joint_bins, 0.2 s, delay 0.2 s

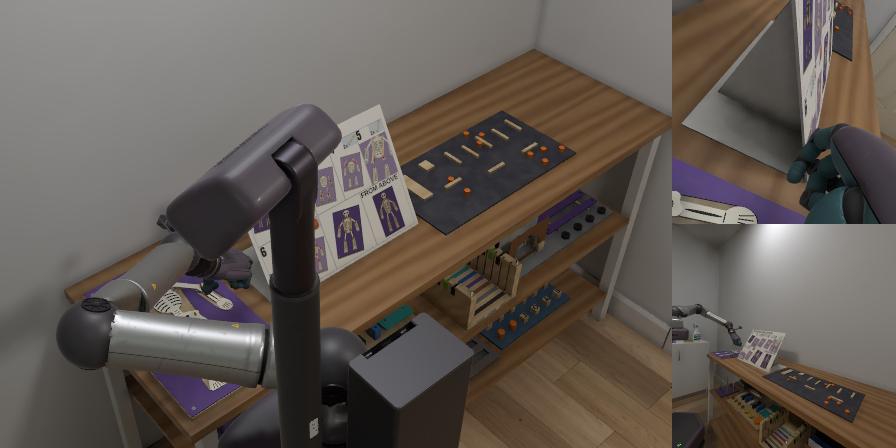R joints -50 77 -69 106 54 34 65, 526 -108 91, 20 -2 -98, -6 -100 1, 22, tips 17 21 106, 17 73 108, 6 44 74, -10 40 66, -22 39 60. Torso joints 736. Base. Camera -564 536 1364, 57 -49 -66, -65 -76 0

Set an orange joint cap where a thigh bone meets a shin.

154 111 141 141 132 105 92 60 128 128 128 128 128 128 128 128 128 128 128 128 128 128 128 129 128 128 128
